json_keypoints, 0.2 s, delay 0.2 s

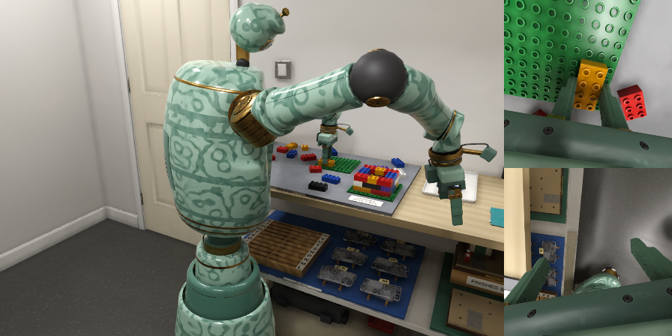R 518 -363 163, 26 -1 -97, -36 -93 -9, 110. L 481 346 43, -1 0 -100, -66 -76 1, 30. Base. Camera -95 -1096 571, 16 92 -35, 98 -18 -1
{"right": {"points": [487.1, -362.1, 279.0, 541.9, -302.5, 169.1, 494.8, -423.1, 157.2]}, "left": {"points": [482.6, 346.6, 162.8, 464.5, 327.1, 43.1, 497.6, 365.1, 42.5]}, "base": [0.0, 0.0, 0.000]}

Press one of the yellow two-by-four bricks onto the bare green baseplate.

{"right": {"points": [487.4, -361.7, 279.0, 542.1, -302.2, 169.1, 495.1, -422.9, 157.3]}, "left": {"points": [481.8, 346.1, 146.0, 473.7, 337.9, 26.1, 487.1, 353.4, 25.9]}}
